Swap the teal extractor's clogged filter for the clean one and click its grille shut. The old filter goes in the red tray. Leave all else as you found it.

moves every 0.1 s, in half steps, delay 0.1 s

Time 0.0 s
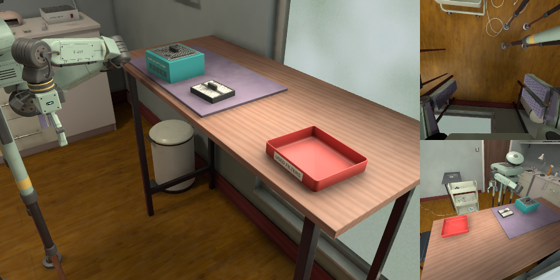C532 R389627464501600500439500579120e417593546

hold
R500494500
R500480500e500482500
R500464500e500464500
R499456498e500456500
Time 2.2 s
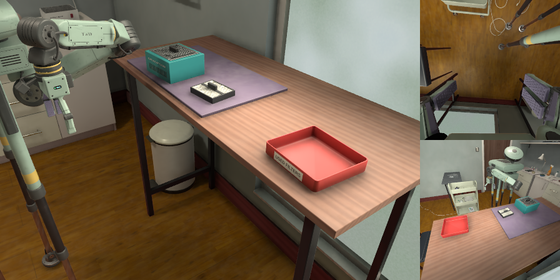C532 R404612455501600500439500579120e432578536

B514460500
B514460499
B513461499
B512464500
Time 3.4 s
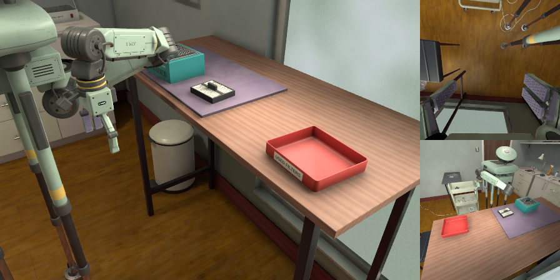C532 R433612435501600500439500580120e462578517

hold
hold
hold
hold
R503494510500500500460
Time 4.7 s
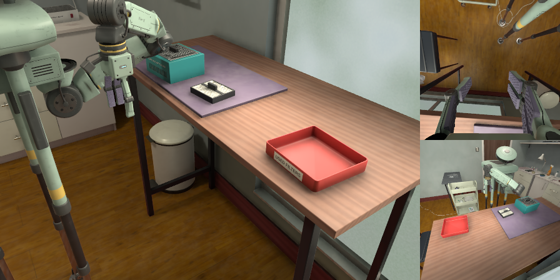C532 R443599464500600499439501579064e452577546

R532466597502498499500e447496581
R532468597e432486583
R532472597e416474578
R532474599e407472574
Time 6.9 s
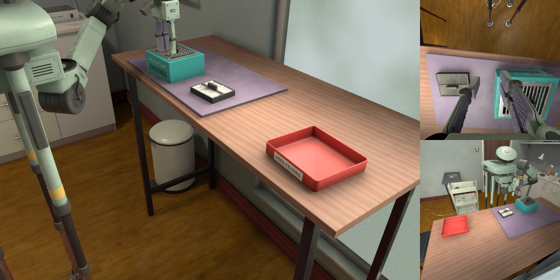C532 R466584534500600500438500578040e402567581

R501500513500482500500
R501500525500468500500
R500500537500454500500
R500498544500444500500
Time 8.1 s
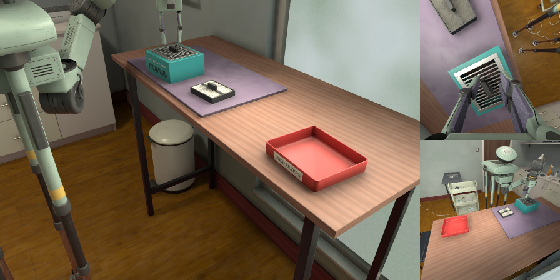C532 R467584560500600499404500471040e389564581

R501500541501446502500e494500501
R501500530502460499500e494502501
R502500520502474499500e497500502
R501500509500486500500
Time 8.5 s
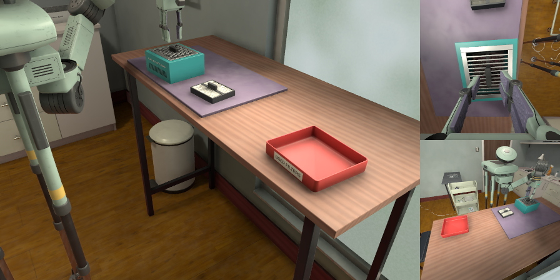C532 R467584568500600500418500442040e388564582

R500500504500494500500
hold
hold
hold
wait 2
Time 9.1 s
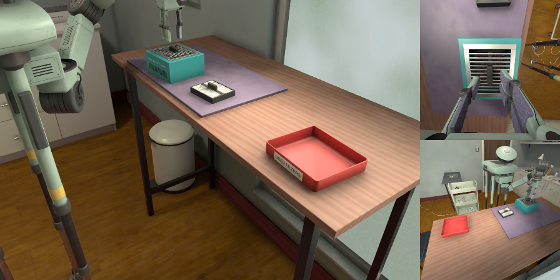C532 R467584568500600500420500440040e387564582

R500516500
R500532500500500500460
R500544500
R500546500
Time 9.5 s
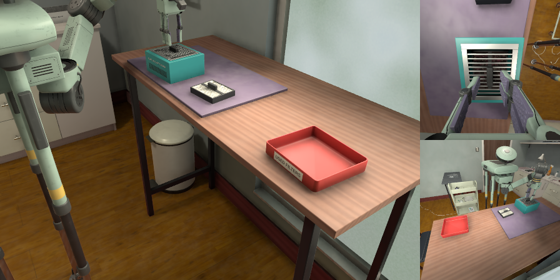C532 R467588568500600500420500440039e387565583

R498532501
R501512502
R500502500
hold
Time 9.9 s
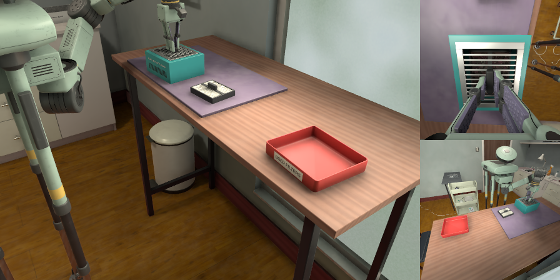C532 R467594568500600500420500440014e385568585

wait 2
R500498500
R500496500
R500494500
R500488500
R500484500
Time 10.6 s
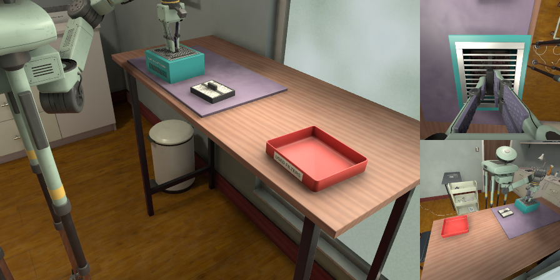C532 R467594568500600500420500440014e385568585

R502484499
R500478500
R500476500
R500486500
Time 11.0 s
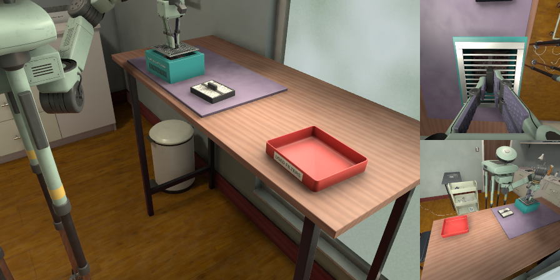C532 R467590568500600500420500440014e386567584

R500496500
hold
hold
R511500507
R528500516
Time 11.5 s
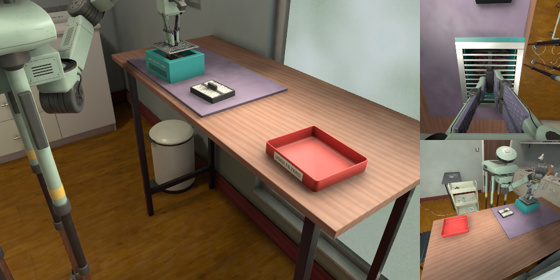C532 R467588568500600500420500440014e387566583

R553500532
R573502546
R587502556
R594502559
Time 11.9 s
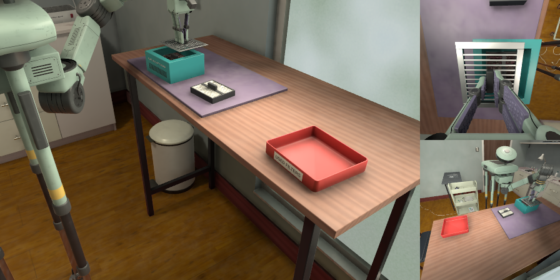C532 R478588575500600499420499440014e397567582

R590506557
R579514549
R558536536
R536562523
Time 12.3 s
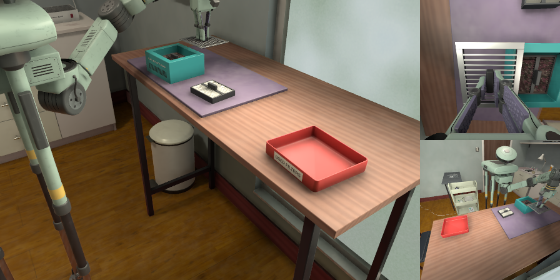C532 R498590587500600499420499440014e420571576

R514582513
R502590503
R500574500
R500550500500500500510
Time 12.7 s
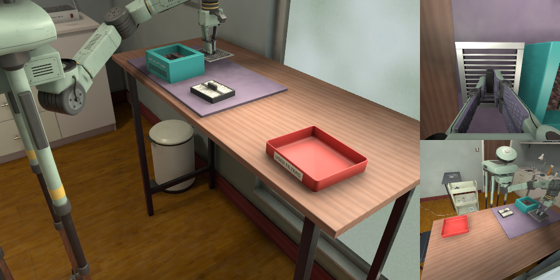C532 R501605590500600500420500440014e417577581

R499524498
R499512498
hold
hold
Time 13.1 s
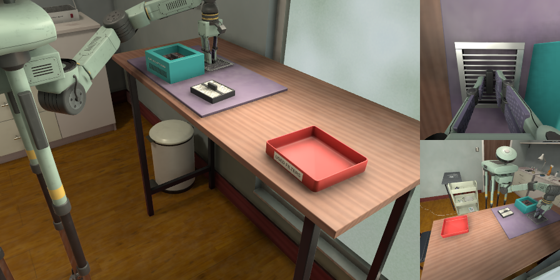C532 R501613589500600501420501440024e415580583

hold
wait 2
R500488500500500500516
R500474500
R496452498
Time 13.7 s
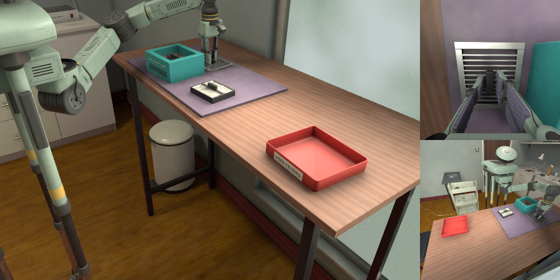C532 R501611590500600500420500440027e416579582

R492432493
R476422486
R458424476
R440438463
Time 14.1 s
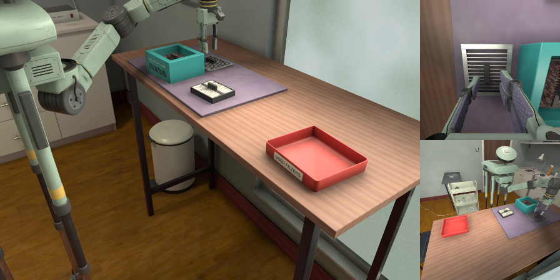C532 R498597587500600500420501440040e414571579

R426460455
R416480449
R415494448e416486514
R424502451e425492511
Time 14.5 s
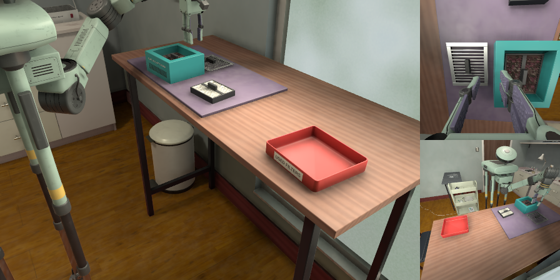C532 R481589577501600501420501440040e397567582

R431504456e436498509
R450506469e455500505
R470508480
R485508490
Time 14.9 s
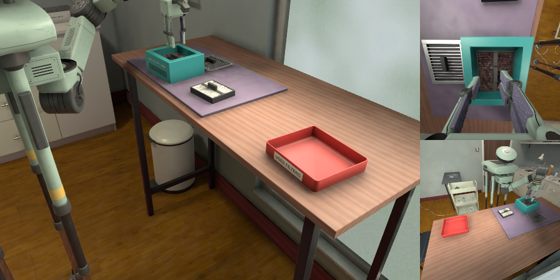C532 R468590569501600501420501440040e386566583

R496506498
R500504500
R500502500
hold
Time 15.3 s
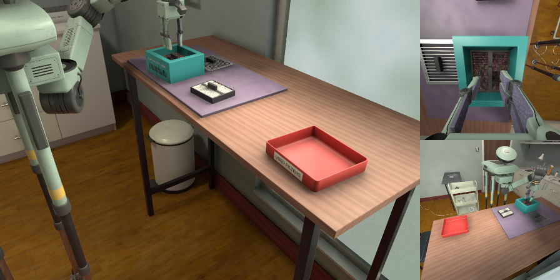C532 R467591568500600501420500440040e386567584

hold
R500514500
R500530500500500500460
R500542500
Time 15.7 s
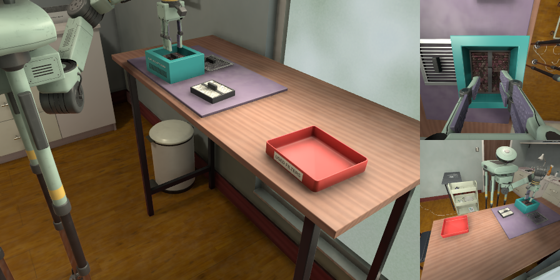C532 R467593568500600500420500440040e386567584

R500546500
R500530500
hold
R500502500
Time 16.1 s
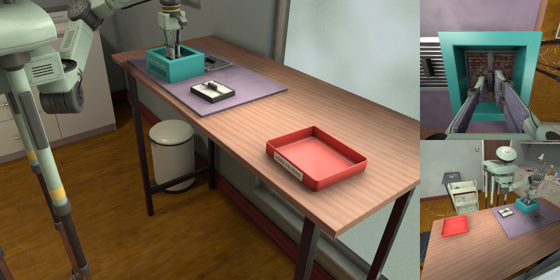C532 R467601568500600501420500440014e384571586

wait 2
R500498500
hold
R500496500
R500488500
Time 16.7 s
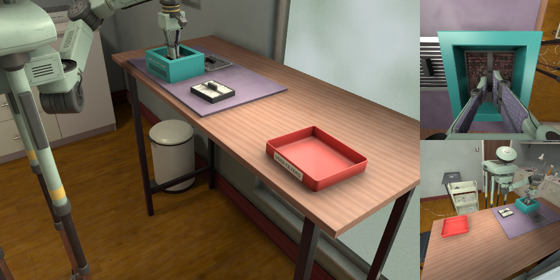C532 R467601568500600500420500440010e384571586

R500480500
R500474500
R500468500
R500452500
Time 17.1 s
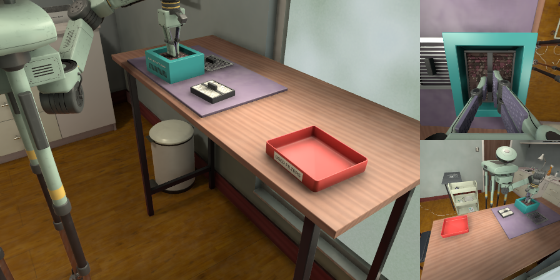C532 R467597568500600500420500440010e385570585

R500434500
R500446500500500500500
R500470500
R500488500
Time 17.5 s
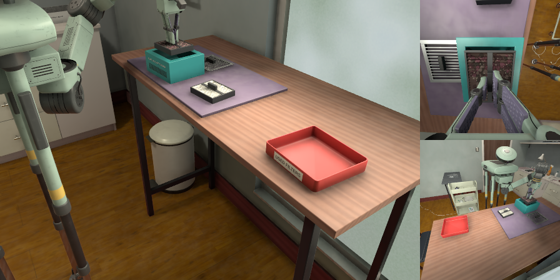C532 R467585568500600500420500440010e387565582

hold
R500500500
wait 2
B502497500
B504490500
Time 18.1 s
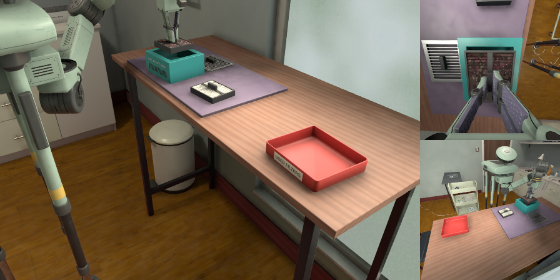C532 R467585568500600500420500440010e387565582

B508482500
B511476499
B513471499
B515466499
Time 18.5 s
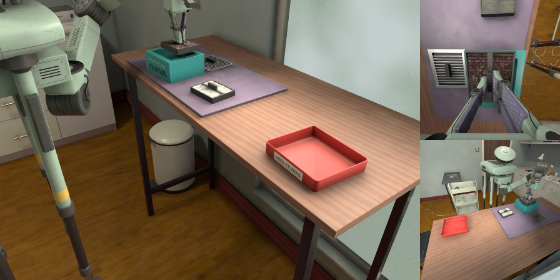C532 R477585563500600500420500440010e397565577

B516462499
B517461499
B518460499
B517462499
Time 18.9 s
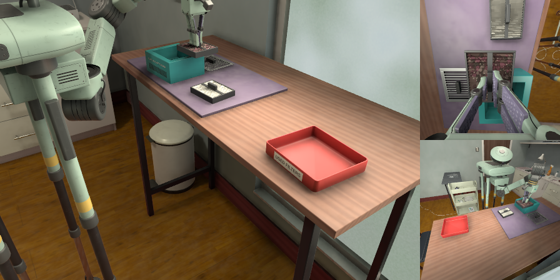C532 R494585553500600500420500440010e414565568

B516464499
B514468500
B512473500
B510478499
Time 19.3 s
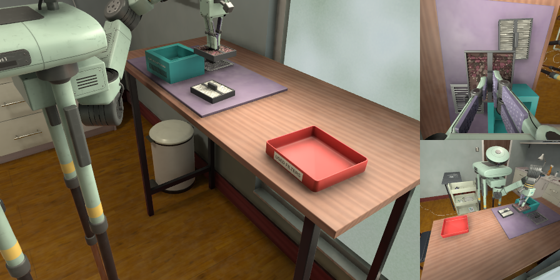C532 R506585546500600500420500440010e425565561

B507485499
B503493500
hold
hold
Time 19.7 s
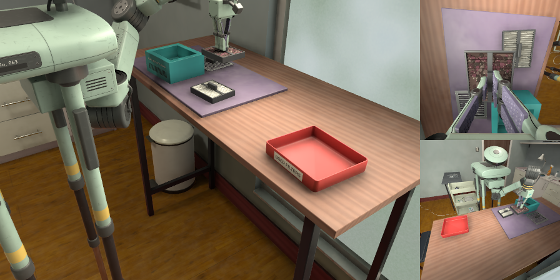C532 R512585543500600500420500440010e432565558

hold
hold
hold
hold
R505500488
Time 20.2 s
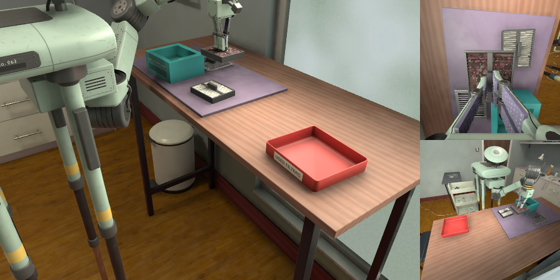C532 R511585543500600500420500440010e432565558

R513500474
R522500450e530496492
R532500431e546498492
R540500413500502500500e560500488
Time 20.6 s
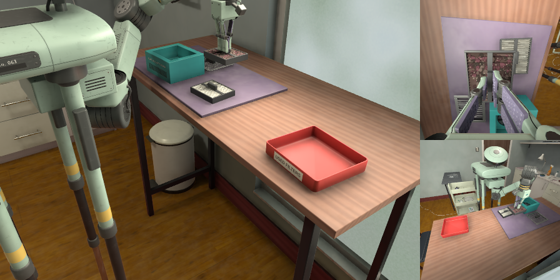C532 R516585533500600500420500440010e438564556

R543500406e569500484
R544502403e572502477
R544502403e575502473
R544502403e576502468
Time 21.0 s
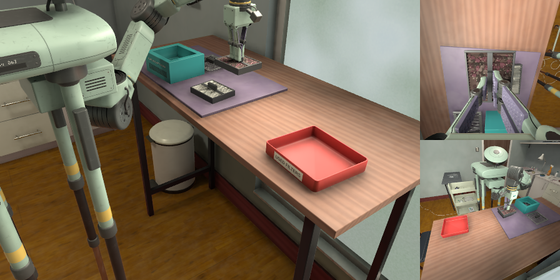C532 R524585515500600501419500441010e450564553

R544504403499502498500e575502462
R545506402e576504456
R544506403500502500500e575504450
R543508406e570504446
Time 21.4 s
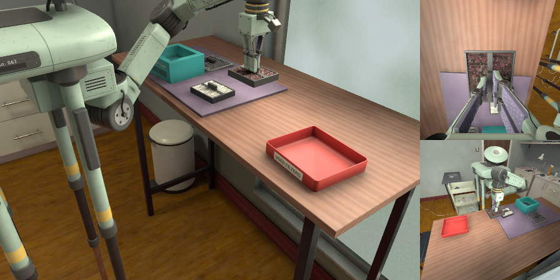C532 R535586491500600501419500442010e471564541

R545508405e566504439
R545510405e562504435
R544510403499502498500
R544512403
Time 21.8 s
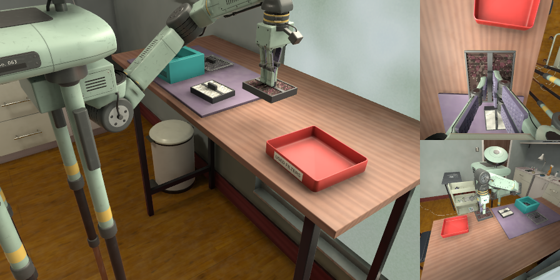C532 R545588469499600501418500443010e485565526

R545514405
R543516406
R543518406499502498500
R543520406
